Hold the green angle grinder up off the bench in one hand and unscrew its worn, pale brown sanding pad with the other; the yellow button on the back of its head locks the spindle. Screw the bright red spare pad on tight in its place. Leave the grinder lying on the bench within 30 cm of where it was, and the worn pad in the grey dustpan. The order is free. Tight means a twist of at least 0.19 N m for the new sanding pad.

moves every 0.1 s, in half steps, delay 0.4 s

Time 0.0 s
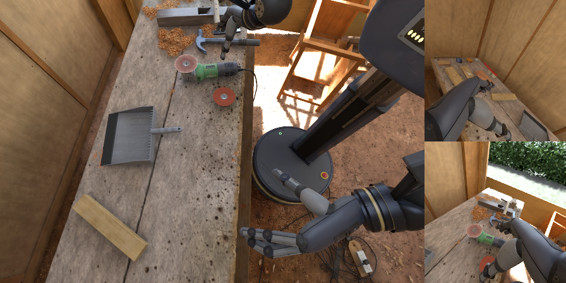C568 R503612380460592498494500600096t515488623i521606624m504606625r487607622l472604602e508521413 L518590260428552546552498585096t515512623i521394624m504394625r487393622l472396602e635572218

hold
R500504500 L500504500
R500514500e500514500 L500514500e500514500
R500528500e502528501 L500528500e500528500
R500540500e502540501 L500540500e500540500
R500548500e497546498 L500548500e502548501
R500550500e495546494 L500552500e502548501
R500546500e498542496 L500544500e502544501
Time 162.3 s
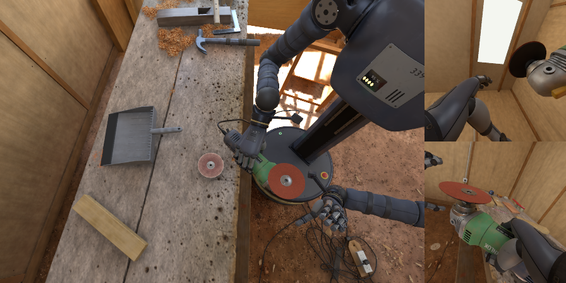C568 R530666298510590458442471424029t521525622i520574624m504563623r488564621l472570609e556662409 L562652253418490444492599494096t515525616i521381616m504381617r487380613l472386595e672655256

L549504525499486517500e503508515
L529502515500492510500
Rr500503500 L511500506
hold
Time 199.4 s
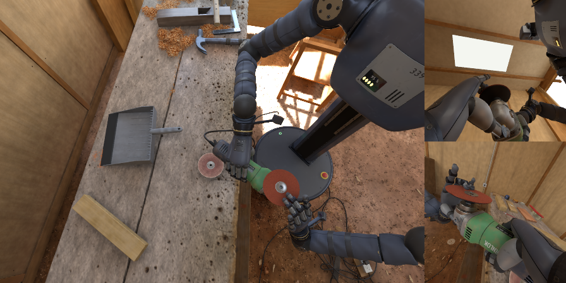C568 R525667293521591464464473411026t523527621i517575624m503561623r488565621l473568609e532651409 L549655274442474577489596524096t513510623i525367608m503402625r486402621l464379589e631643240

L520502487t503515493i497511508m500476489r502480492l505499499
R494488511 L534500476t500508496i498512508m500487493r502480489
R481490525498500499500 L546498462t501501499i498510506m500498498r501494496l502500500
R459490547500504500500 L557498455i499506503m501503501r500501500
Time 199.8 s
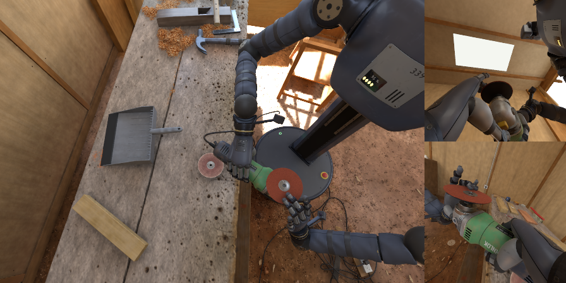C568 R525667292521590463466471410026t523527621i518575624m504561623r488565621l473568609e532651409 L550656274442474577490596525096t513517619i524366606m503391623r486393620l464375584e632643240

R439486569500510500500 L559498452t501500500i499503502l502501501e537482478
R426484587500520500500 L558498454l502503503e533482480
R424482596500528500500 L553498460i500501501l502504505
R426482600500536500500 L546498467l502504505
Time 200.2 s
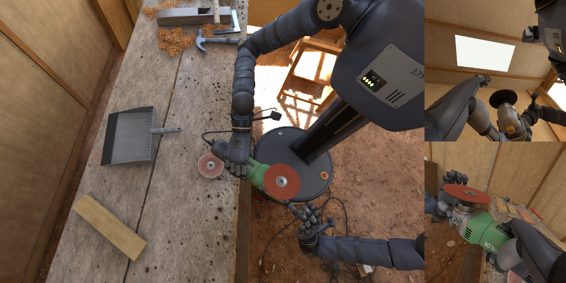C568 R521666297521590462465470411026t523527621i518574624m504561623r488565621l473568609e531648415 L559656266442474577491596525096t514526615i521379614m504379616r488377612l468375584e639641236

R427480598500540503500 L535498474l502505506
R433482600502542501500 L522500484
R442484602502544501500e566492553 L509500494
R456488600502546501500e584514539 L503498500l500501501
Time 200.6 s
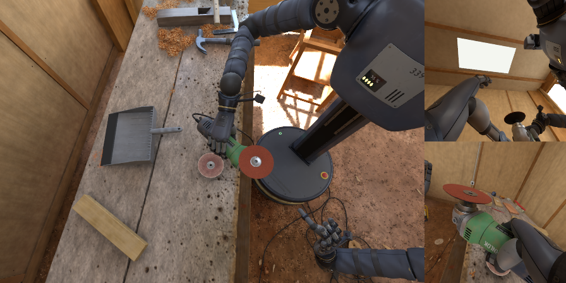C568 R505665317513590458447470421026t523527621i518574624m504561623r488565621l473568609e534637433 L569656257442474577491596525096t515525615i521380616m504380617r488380613l471379588e646638233

R471494601503546502500e594522529
R481496601503546502500e598524520
R488500601503546502500e602526508
R493500601503546500500e601524499
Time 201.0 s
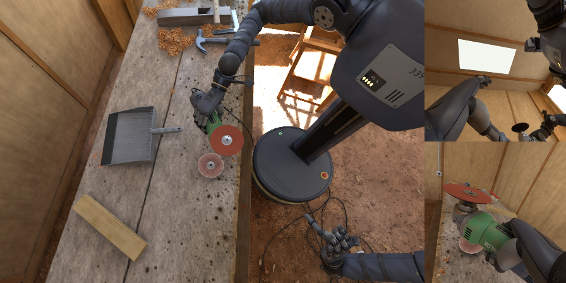C568 R492664338498590456424471442026t523527621i518574624m504561623r488565621l473568609e549635445 L572656255442474577491596526096t515525615i521380616m504380617r488380613l472383592e647638232

R495502599503548500500e596524490
R493504598503548502500e589524482
R494508596502546501500e582524475
R495524592502544501500e577526466
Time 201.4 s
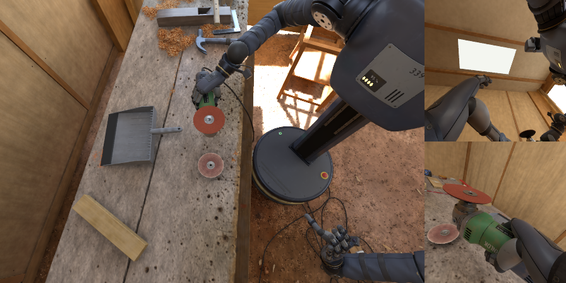C568 R489666360484591461409471471026t523527621i518574624m504561623r488565621l473569609e571641446 L572656255442474577491596525096t515526615i521380616m504380617r488380613l472383593e647637232

R497548586502542501500e571528453
R497568566503532500500e558528451
R500574536500518500500e537524458
R501566511e521516469
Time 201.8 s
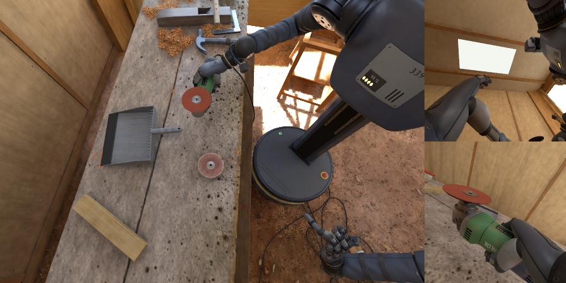C568 R486670380471591470405470504026t523527621i518574624m504561623r488565621l473569609e589647440 L572656255442474577491596525096t515526615i521380616m504380617r488380613l472383593e647638232

R504546501e512510481
R504520498500500503500e504504491
Re501500498
R503490500
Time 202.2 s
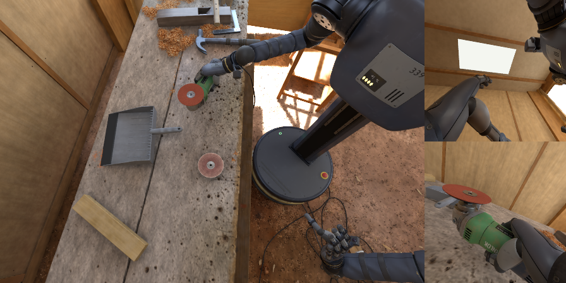C568 R485687390467591476406471519026t522527621i518574624m504561623r488565621l473569609e598653430 L572656255442474577491596525096t515526615i521380616m504380617r488380613l472383593e647638232

hold
hold
R504490498496500502500
hold
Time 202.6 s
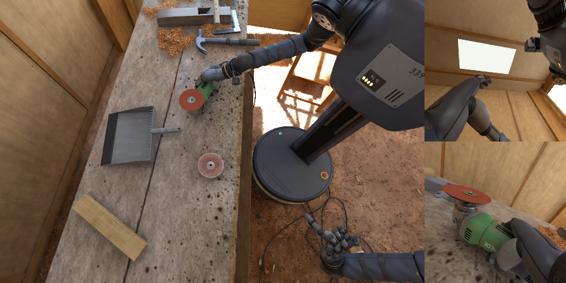C568 R485691390467591477406471519026t522527621i518574624m504561623r488565621l473569609e599654429 L572656255442474577491596525096t515526615i521380616m504380617r488380613l472383593e647638232

R504492501
R504496501
R504500501
R503498500
R503496500
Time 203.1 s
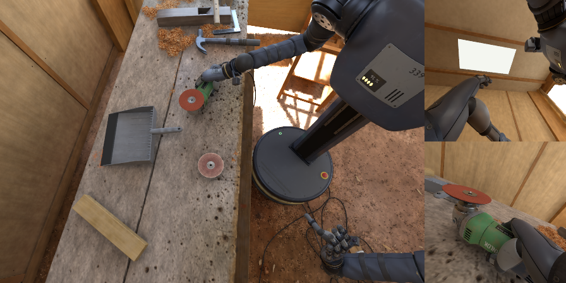C568 R485691390467591476406471519026t522527621i518574624m504561623r488565621l473569609e599654428 L572656255442474577491596525096t515526615i521380616m504380617r488380613l472383593e647638232

R503496500
R504498501498500503500
R504500501
R502492501
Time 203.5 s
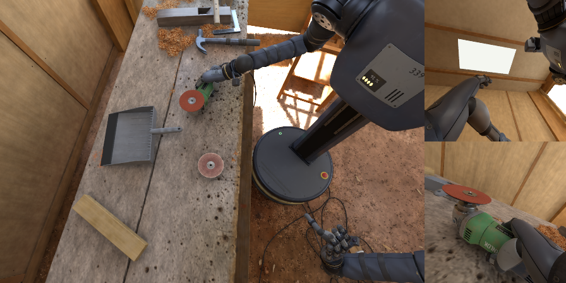C568 R485693390467591476406471519026t522527621i518574624m504561623r488565621l473569609e599654428 L572656255442474577491596525096t515526615i521380616m504380617r488380613l472383593e647638232

hold
hold
R503492500
hold
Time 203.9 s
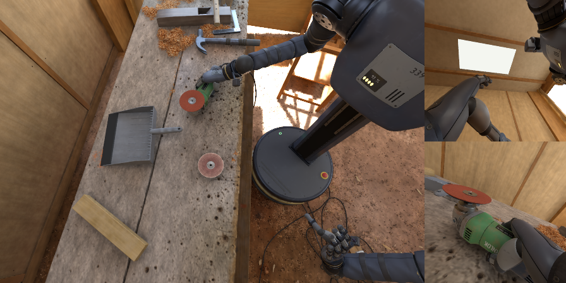C568 R485693390466591476407470519026t523527621i518574624m504561623r488565621l473569609e599654428 L572656255442474577491596525096t515526615i521380616m504380617r488380613l472383593e647638232

hold
R503490500
hold
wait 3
R503498500500500500500t499527490i501482496m500497498
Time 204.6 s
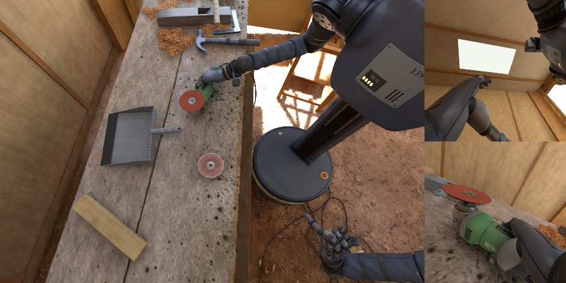C568 R485693390466591476406470519026t522527621i518574624m504561623r488565621l473569609e600654428 L572656255442474577491596525096t515526615i521380616m504380617r488380613l472383593e647638232

Rt500503500i500498500m500499500l500499500
Rt500499500i500501500m500501500r500502500l500502500
R503498500t500497500i500502500m500502500r500503500l500503500
Rt500497500i500502500m500504499r500505500l500505500
Rt498493502i501505501m500510500r500511500l500511500
Rt494481503i502515501m501521500r500517501l501517501
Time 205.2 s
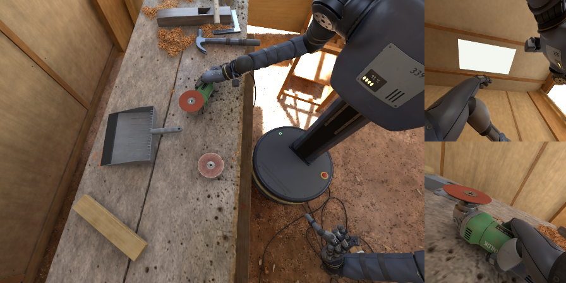C568 R485693390467591477406470519029t523526621i517577624m503562623r488565621l472569609e599654427 L572656255442474577491596525096t515526615i521380616m504380617r488380613l472383593e647638232

Rt492468502i503526499m501533500r500522502l500519499
R506506502t491458496i505532494m502540498r500527501l500522493
Rt492459493i503519495m501525499r500522499l500514494
Rt492465490i501503498m500509499r500516498
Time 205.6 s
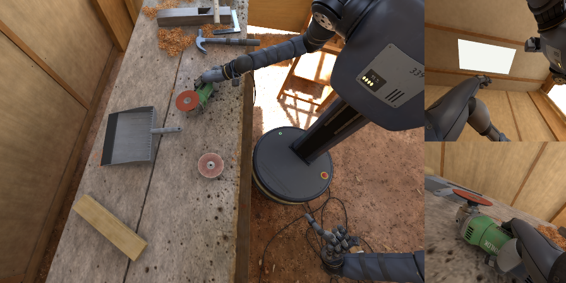C568 R485692390466591476407470519046t522519622i518586625m503575624r488577621l472582610e599654428 L572656255442474577491596525096t515526615i521380616m504380617r488380613l472383593e647638232

Rt491473490i499494503m499498501l500505497
Rt490480491l499505497
Rt490488493
R506522505t491493495
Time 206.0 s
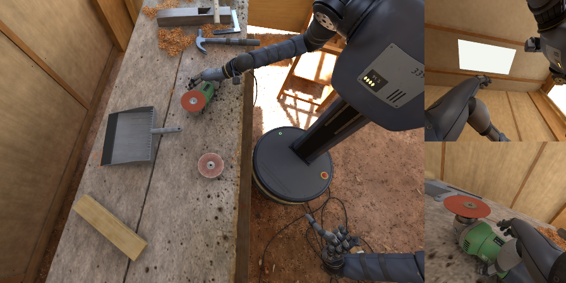C568 R485690389465590475407469519096t519489623i522613621m505611623r488605622l472602604e598654428 L572656255442474577490596526096t515526615i521380616m504380617r488380613l472383593e647638232

Rt490495496
Rt492501499
Rt492504502
Rt493508503
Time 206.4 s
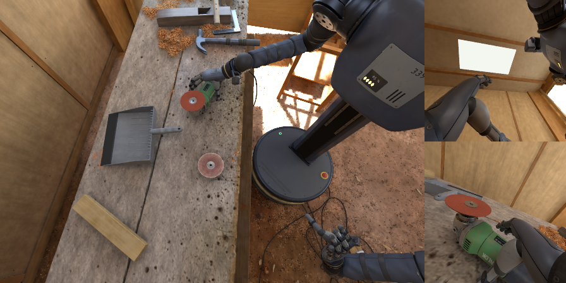C568 R485691389467591475406471519096t516473617i521608623m504608624r488608621l472605602e598654429 L572656255442474577490596526096t515526615i521380616m504380617r488380613l472383593e647638232

R504512505t494502499i500507495m500507495r500507495l501505496
R501498506502500504500i500508495m500508495r500508495
R499472504t494501497
R502434501t499502500i500503498l499504497
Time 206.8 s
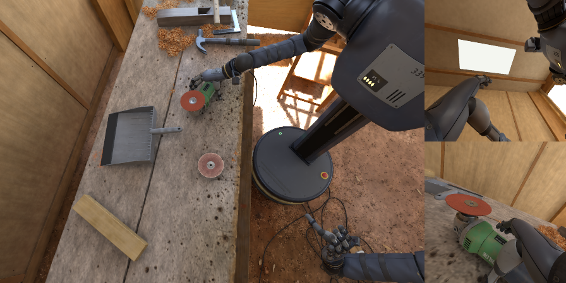C568 R486691389467591475406472520096t514474617i521608623m504608624r488609621l472606601e598654429 L573656255442474577490596526096t515526615i521380616m504380617r488380613l472383593e647638232

R504406495502498501500t504503502l499504497
R505394484503494500500t505503503e464480538
R504410458505488496500t504502502l499504497e443486535
R506448419508476493500l499504497e421500518
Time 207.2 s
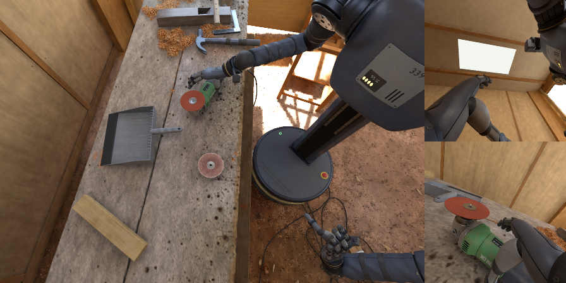C568 R485683390466591476407470520096t508476615i521615619m504616620r487616616l473607600e598653430 L572656255442474577491596525096t515526615i521380616m504380617r488380613l472383593e647638232

R509482389512468491500t503500500l499504497e406510498
R511498377514464491500
R511502377514464491500
R511504380513464490500
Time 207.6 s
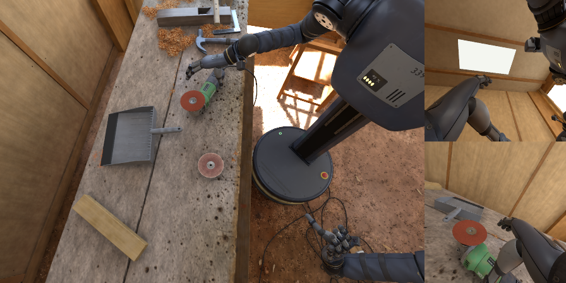C568 R487666383469592476405471512096t512478618i521615618m504616619r487616616l473609599e591650436 L572656255442474577490596525096t515526615i521380616m504380617r488380613l472383593e647637232

R511504380513464490500
R511504377513464490500
R512504376513464490500
R512506376513464490500
